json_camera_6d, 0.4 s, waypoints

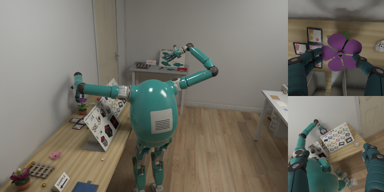R 202 -343 1985, -86 38 34, 37 2 93, 126, tips 0 -75 146, 12 74 147, -12 74 147. L -607 33 2067, 0 93 36, 20 -35 91, 74, tips 0 50 145, 12 -41 147, -12 -41 147. Base. Camera 1068, 1 -91 -42
{"right": {"position": [0.202, -0.343, 1.985], "rotation": [-0.345, -0.926, 0.156, 0.374, 0.017, 0.927], "gripper": 0.126, "thumb": [0.000, -0.075, 0.146], "index": [0.012, 0.074, 0.147], "middle": [-0.012, 0.074, 0.147]}, "left": {"position": [-0.607, 0.033, 2.067], "rotation": [-0.980, -0.073, 0.184, 0.198, -0.353, 0.914], "gripper": 0.074, "thumb": [0.000, 0.050, 0.145], "index": [0.012, -0.041, 0.147], "middle": [-0.012, -0.041, 0.147]}, "base": [0.000, 0.000, 0.000]}

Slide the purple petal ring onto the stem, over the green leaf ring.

{"right": {"position": [0.202, -0.343, 1.985], "rotation": [-0.345, -0.926, 0.156, 0.374, 0.017, 0.927], "gripper": 0.126, "thumb": [0.000, -0.075, 0.146], "index": [0.012, 0.074, 0.147], "middle": [-0.012, 0.074, 0.147]}, "left": {"position": [-0.607, 0.041, 2.071], "rotation": [-0.980, -0.073, 0.185, 0.199, -0.353, 0.914], "gripper": 0.059, "thumb": [0.000, 0.048, 0.145], "index": [0.012, -0.039, 0.147], "middle": [-0.012, -0.039, 0.147]}, "base": [0.000, 0.000, 0.000]}
